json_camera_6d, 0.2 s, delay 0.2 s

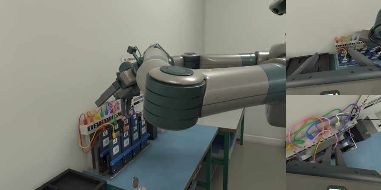R -94 95 1120, -10 80 59, 91 -16 38, 14. L -126 14 827, -66 54 53, 50 -21 84, 128. Base. Camera 566, -5 -98 -21
{"right": {"position": [-0.094, 0.095, 1.120], "rotation": [-0.402, -0.575, 0.713, 0.910, -0.163, 0.382], "gripper": 0.014}, "left": {"position": [-0.126, 0.014, 0.827], "rotation": [-0.566, -0.814, 0.129, 0.498, -0.213, 0.841], "gripper": 0.128}, "base": [0.000, 0.000, 0.000]}

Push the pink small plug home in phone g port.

{"right": {"position": [-0.096, 0.099, 1.125], "rotation": [-0.403, -0.575, 0.712, 0.909, -0.163, 0.383], "gripper": 0.007}, "left": {"position": [-0.126, 0.014, 0.827], "rotation": [-0.566, -0.814, 0.129, 0.498, -0.213, 0.841], "gripper": 0.128}, "base": [0.000, 0.000, 0.000]}
